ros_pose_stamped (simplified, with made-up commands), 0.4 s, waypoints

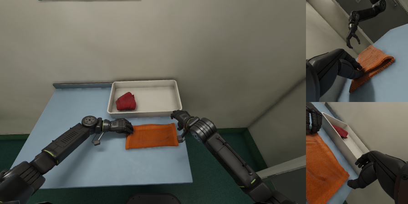R 460 -113 87, 19 8 -98, 90 38 21, 49, tips 13 9 104, 18 70 105, 3 70 105, -10 71 102, -23 72 92. L 443 116 23, 7 -57 -82, -10 81 -58, 2, tips 12 -28 106, 18 -43 106, 3 -41 107, -11 -38 102, -23 -40 92. Base. Head 0 52. Camera 128 0 673, 62 0 -78, 0 -100 0
right_pose: {position: {x: 0.4603, y: -0.1131, z: 0.0872}, orientation: {x: 0.548, y: 0.830, z: 0.086, w: 0.058}}
right_gripper: {position: 0.0486}
right_thumb: {thumb_x: 0.0127, thumb_y: 0.0086, thumb_z: 0.1043}
right_index: {index_x: 0.0176, index_y: 0.0701, index_z: 0.1053}
right_middle: {middle_x: 0.0032, middle_y: 0.0696, middle_z: 0.1054}
right_ring: {ring_x: -0.0103, ring_y: 0.0707, ring_z: 0.1021}
right_little: {little_x: -0.0235, little_y: 0.0720, little_z: 0.0919}
left_pose: {position: {x: 0.4432, y: 0.1164, z: 0.0233}, orientation: {x: -0.058, y: 0.951, z: -0.302, w: 0.019}}
left_gripper: {position: 0.0021}
left_thumb: {thumb_x: 0.0121, thumb_y: -0.0275, thumb_z: 0.1061}
left_index: {index_x: 0.0179, index_y: -0.0433, index_z: 0.1059}
left_middle: {middle_x: 0.0025, middle_y: -0.0411, middle_z: 0.1071}
left_ring: {ring_x: -0.0105, ring_y: -0.0385, ring_z: 0.1024}
left_little: {little_x: -0.0229, little_y: -0.0400, little_z: 0.0921}
base: {forward: 0.0000, left: 0.0000, turn_left: 0.000}
head: {pan: 0.000, tilt: 0.899}

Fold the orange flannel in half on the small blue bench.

right_pose: {position: {x: 0.4604, y: -0.1131, z: 0.0872}, orientation: {x: 0.548, y: 0.830, z: 0.086, w: 0.058}}
right_gripper: {position: 0.0493}
right_thumb: {thumb_x: 0.0127, thumb_y: 0.0089, thumb_z: 0.1043}
right_index: {index_x: 0.0176, index_y: 0.0701, index_z: 0.1054}
right_middle: {middle_x: 0.0031, middle_y: 0.0701, middle_z: 0.1053}
right_ring: {ring_x: -0.0104, ring_y: 0.0706, ring_z: 0.1021}
right_little: {little_x: -0.0235, little_y: 0.0718, little_z: 0.0920}
left_pose: {position: {x: 0.4452, y: 0.1124, z: 0.0484}, orientation: {x: -0.058, y: 0.951, z: -0.302, w: 0.019}}
left_gripper: {position: 0.0000}
left_thumb: {thumb_x: 0.0141, thumb_y: -0.0492, thumb_z: 0.0999}
left_index: {index_x: 0.0170, index_y: -0.0361, index_z: 0.1035}
left_middle: {middle_x: 0.0037, middle_y: -0.0341, middle_z: 0.1038}
left_ring: {ring_x: -0.0105, ring_y: -0.0383, ring_z: 0.1026}
left_little: {little_x: -0.0227, little_y: -0.0397, little_z: 0.0920}
base: {forward: -0.0002, left: -0.0007, turn_left: 0.000}
head: {pan: -0.002, tilt: 0.899}
